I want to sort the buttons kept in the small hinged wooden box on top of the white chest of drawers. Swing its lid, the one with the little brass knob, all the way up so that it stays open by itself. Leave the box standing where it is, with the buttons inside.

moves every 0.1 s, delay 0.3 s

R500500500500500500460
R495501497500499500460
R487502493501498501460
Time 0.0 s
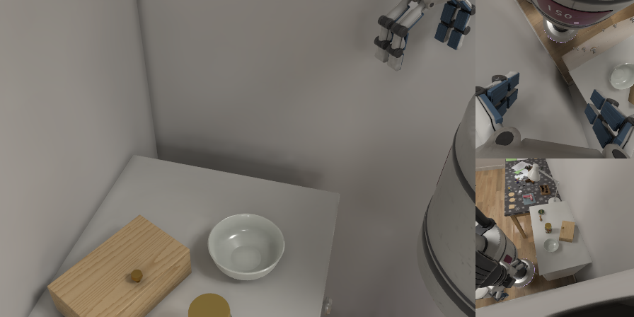C541 R573598430500600500413500450120e595464392

R477503486501497501460
R467504480502497501460
R459506475502496502460
R453508471502496502460
R451508469501495502467
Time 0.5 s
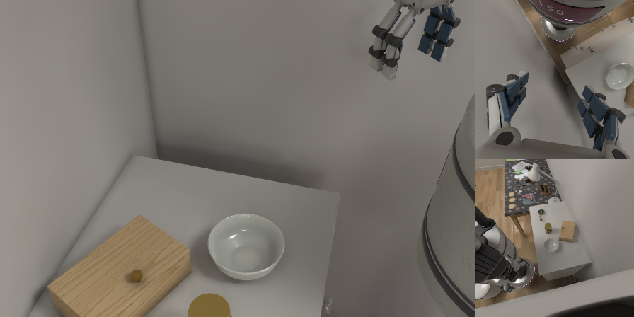C541 R567599426499600501415500448092e593465391

R450508468501495502500
R449509468501495503500
R449510468501496503500
R450511469501496503500
R450511469501496503500
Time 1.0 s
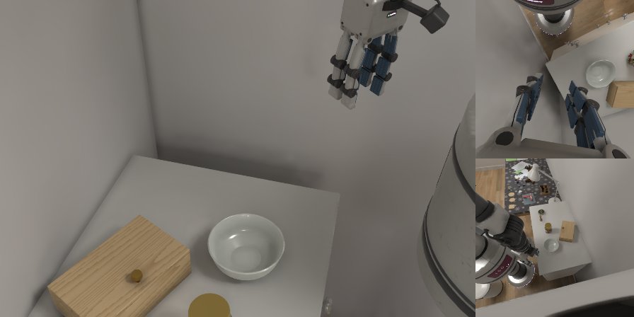C541 R541603410497600505419500441045e578467387

R450512469501495502500
R450512469502495502500
R450513469502496502500
R450514469501496503500
R450515469501496503500
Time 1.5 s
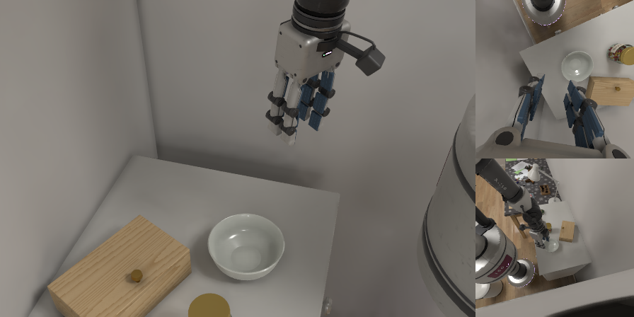C541 R519608397494600507423500436045e565473382

R451516470501495503500
R451517470502495502500
R451518471502495502500
R452520472501496502500
R452522473501496503500
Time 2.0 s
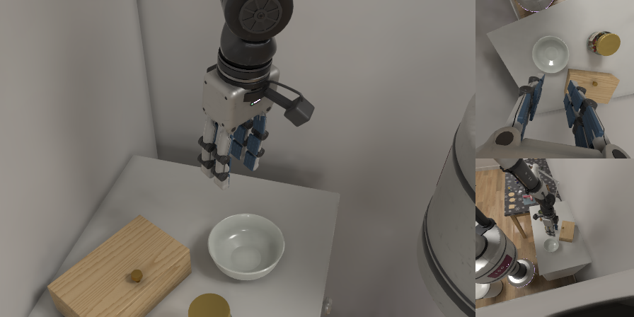C541 R493616380490599510429500430045e546485372

R454526474501496503500
R455530475502495503500
R461532480502496502500
R469531487501497502500
R479528494
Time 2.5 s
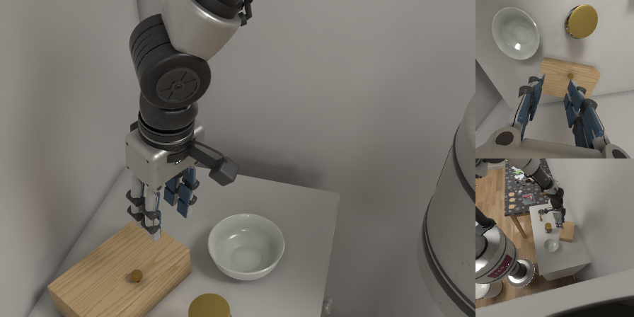C541 R470628367486598512434500425045e533503363

R487523498500499501500
R494515500
R498507501
hold
hold
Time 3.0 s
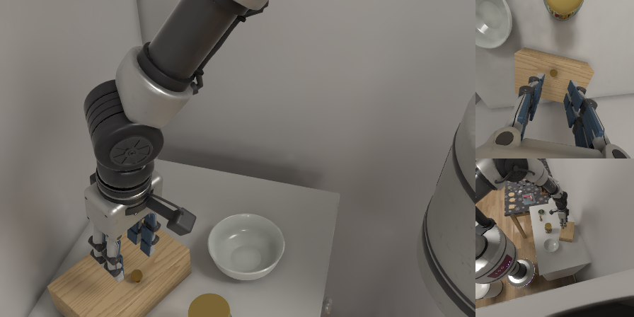C541 R460640363485598513436501423045e526517360

hold
R500504501500500500488
R501509503
R501516505
R500518505
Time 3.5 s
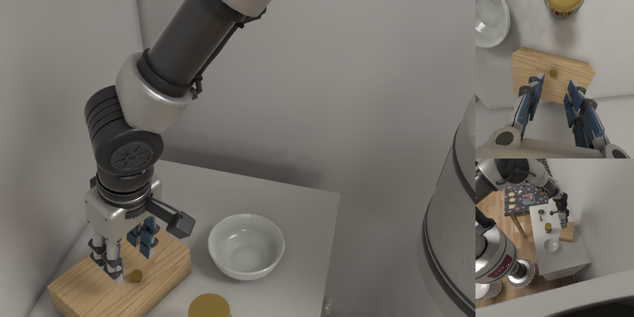C541 R460641363484598513436500423045e525518361

R499518504
R499516503
R498512502
R499509502
R498504501
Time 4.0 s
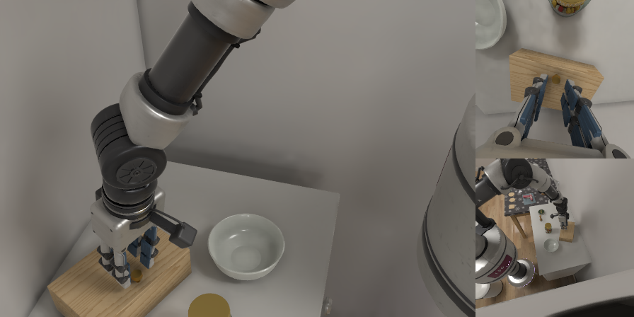C541 R459650365484598513436500423033e523525362

R500502500
hold
R501501500500500500483
hold
hold
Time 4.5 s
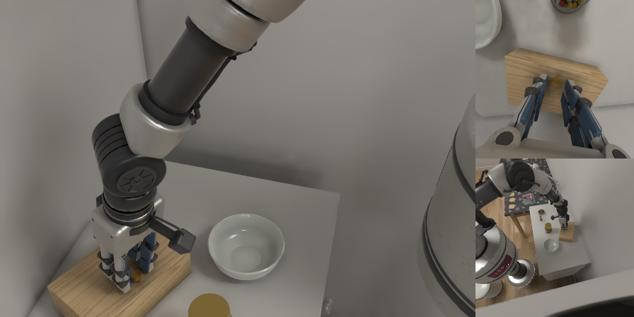C541 R459652365484598513436500423033e523527362

hold
hold
R500500500500500500497
hold
hold
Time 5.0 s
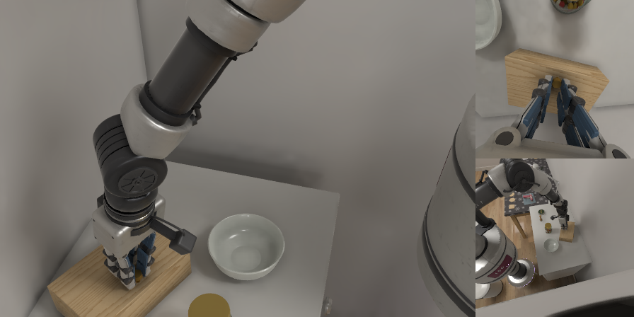C541 R459652365484598513436500423017e523527362

R499495501500500500496
R497489502500500501509
R495482504
R493478506501500501500
R489475509
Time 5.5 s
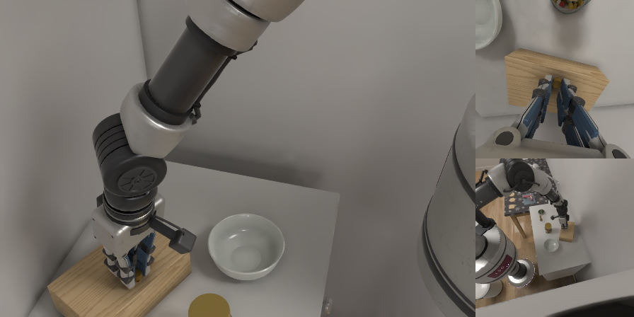C541 R459651366484598513436500423017e523526362

R486475511501500501500
R483476513
R481479515501500501500
R479481517501500501500
R477485518501500502500
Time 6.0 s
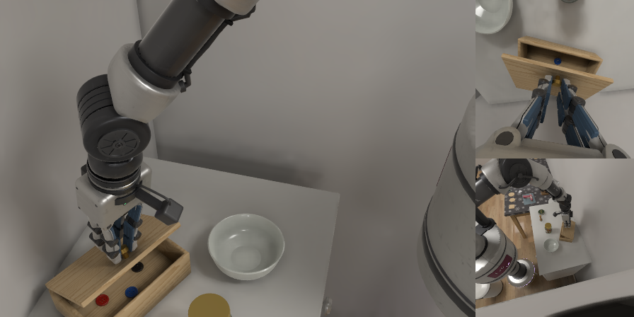C541 R454640369483598514436500423017e524521364

R477489519501500502500
R476493519
R479497518501500501500
R481499515
R486501511
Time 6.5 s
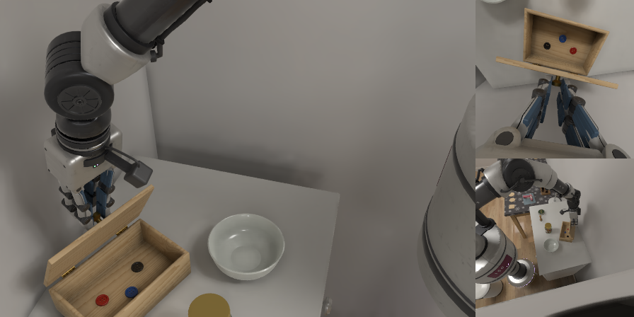C541 R443632379481597516436500423017e523524369

R490502508501500501500
R495501504
R498501502
hold
hold
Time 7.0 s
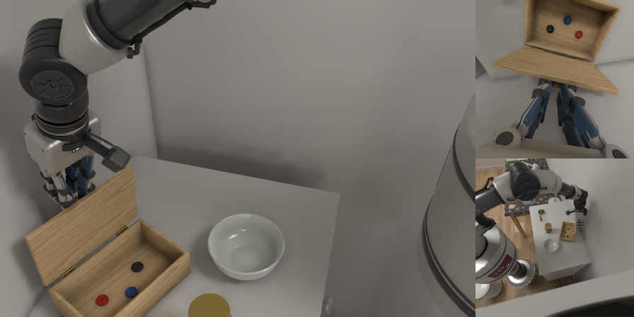C541 R436631384480597517436500423017e521530372

hold
R500501500500500500511
hold
R500500500
hold
R501496499
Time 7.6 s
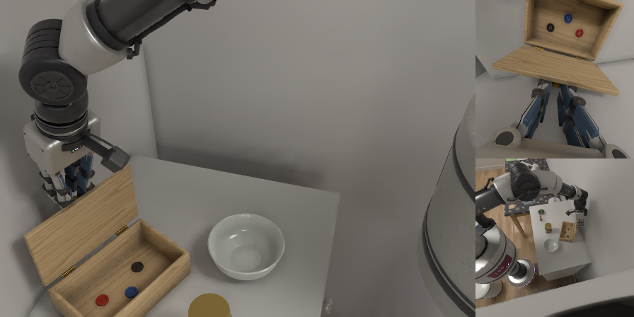C541 R436632384480597517436500423021e521531372

R502491498
R503483497
R504478496
R507478494
R512482490
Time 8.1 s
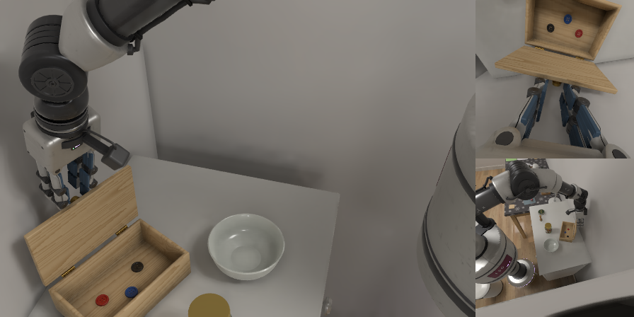C541 R437628384480597517436500423028e522527372

R517491486
R521498482
R523507481
R521512482
R517517487
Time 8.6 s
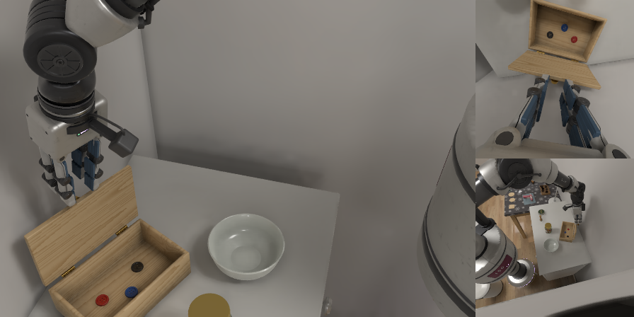C541 R442621379480597517436500423028e525518370

R510521492
R501519500
R491513507
R485504512
R486502512
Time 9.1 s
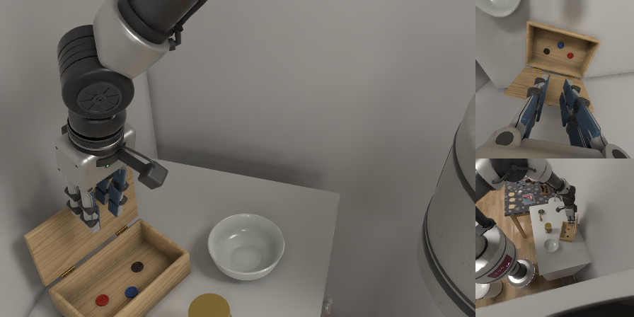C541 R450630373480597517436501423028e526515365

R488501510
R491501507
R494501504
R498501502
hold
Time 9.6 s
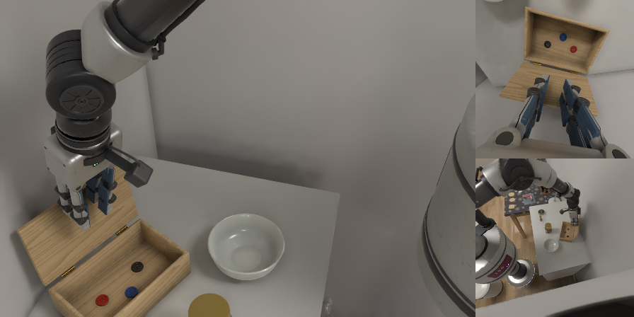C541 R444631378480597517436500423028e524522368

hold
R504493496500500500532
R510485492
R515474487
R519466485
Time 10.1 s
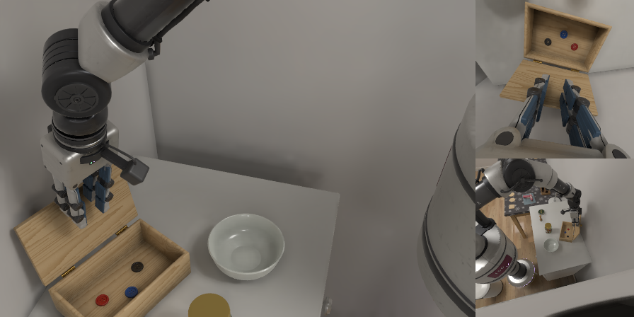C541 R444631378480597517436500423028e524522369

R518460485
R516459487
R512465490
R508475493
R504487497
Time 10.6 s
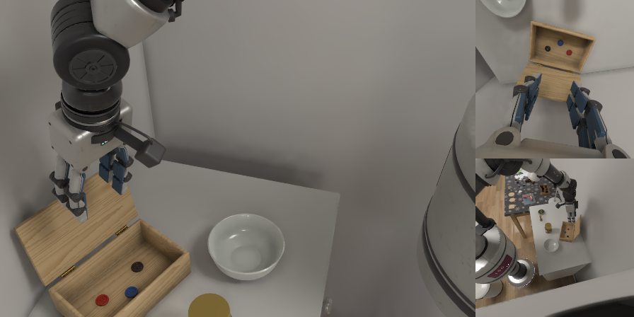C541 R452614371480596517437500423060e532505365

hold
R500499500
hold
hold
hold
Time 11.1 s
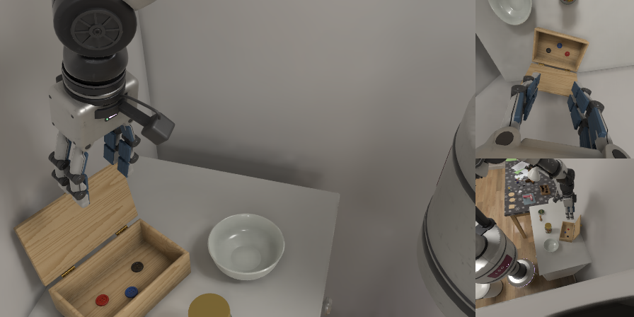C541 R454607370480597517436500423060e535500364

hold
hold
hold
hold
hold
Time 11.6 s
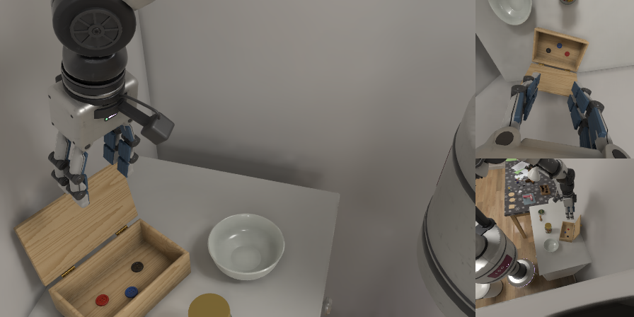C541 R454607370480597517436500423060e535500364

hold
hold
hold
hold
hold
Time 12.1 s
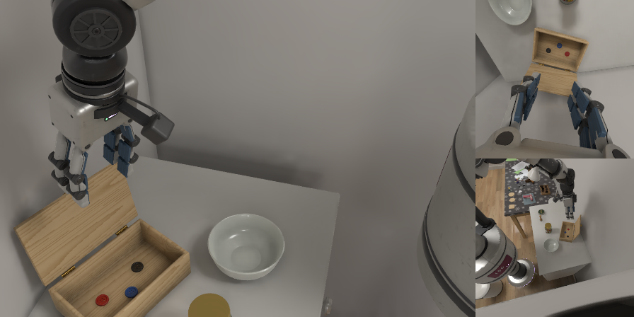C541 R454607370480597517436500423060e535500364

done
